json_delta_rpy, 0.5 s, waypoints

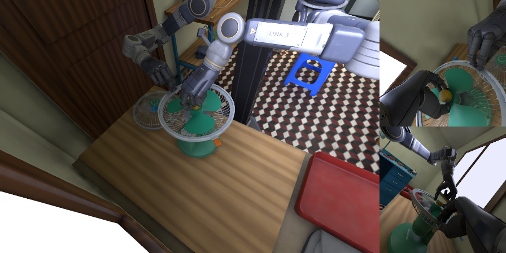R 432 -132 229, 17 63 -76, 19 74 65, 0, tips 15 41 123, 23 54 125, 6 55 125, -10 42 58, -22 41 53. L 463 0 249, 0 0 -100, -91 41 0, 35, tips 15 -22 124, 24 -72 125, 6 -72 125, -10 -40 66, -22 -40 58. Base. Camera 788 240 686, -44 -38 -82, -56 82 -8

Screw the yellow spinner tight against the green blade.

{"right": {"position": {"x": -0.1, "y": 0.7, "z": -4.2}, "rotation": {"roll": -0.2, "pitch": 0.2, "yaw": 0.1}, "thumb": {"thumb_x": 3.2, "thumb_y": 12.9, "thumb_z": -5.0}, "index": {"index_x": -2.2, "index_y": -11.7, "index_z": -4.8}, "middle": {"middle_x": -0.7, "middle_y": -8.7, "middle_z": -3.8}, "ring": {"ring_x": -0.2, "ring_y": 0.2, "ring_z": 0.6}, "little": {"little_x": 0.3, "little_y": 0.0, "little_z": -0.1}}, "left": {"position": {"x": 1.3, "y": -0.9, "z": 0.0}, "rotation": {"roll": -0.3, "pitch": 0.0, "yaw": 57.4}, "thumb": {"thumb_x": -0.2, "thumb_y": 0.0, "thumb_z": 0.0}, "index": {"index_x": -0.1, "index_y": 0.7, "index_z": 0.1}, "middle": {"middle_x": 0.0, "middle_y": -0.1, "middle_z": 0.0}, "ring": {"ring_x": 0.0, "ring_y": -0.2, "ring_z": -0.4}, "little": {"little_x": 1.0, "little_y": 1.0, "little_z": 0.9}}}
